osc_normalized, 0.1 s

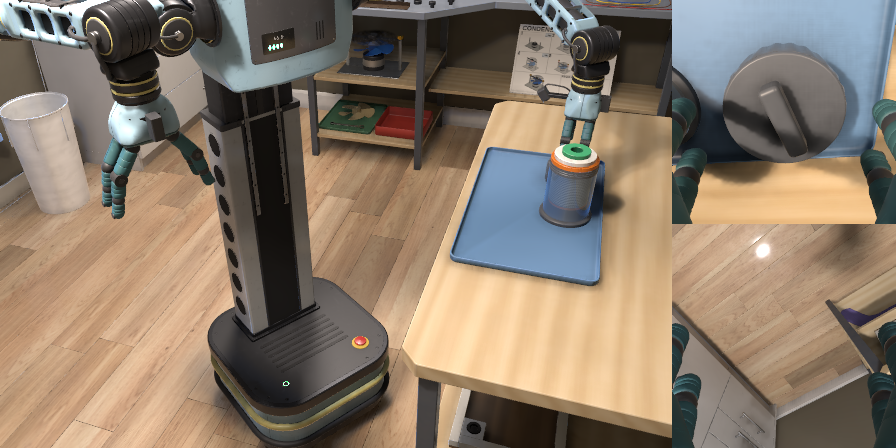R 408 -413 291, 0 0 -100, 0 100 0, 112, tips 19 -66 131, 19 66 131, -19 66 131, -19 -66 131. L 478 442 81, 0 0 -100, -51 86 0, 107, tips 19 62 131, 19 -62 131, -19 -61 131, -19 61 131. Base. Camera 1186 -647 752, -68 46 -57, 58 81 -4

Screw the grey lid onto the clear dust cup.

[0.000, 0.000, 0.000, 0.000, 0.000, 0.000, -1.00, 0.000, 0.000, 0.000, 0.000, 0.000, 0.000, 0.000, 0.000, 0.000, 0.000, 0.000, 0.000, 0.002, -0.001, -0.058, 0.000, 0.000, 0.000, -0.93, 0.000, 0.000, 0.000, 0.000, 0.000, 0.000, 0.000, 0.000, 0.000, 0.000, 0.000, 0.000, 0.000, 0.000, 0.000]
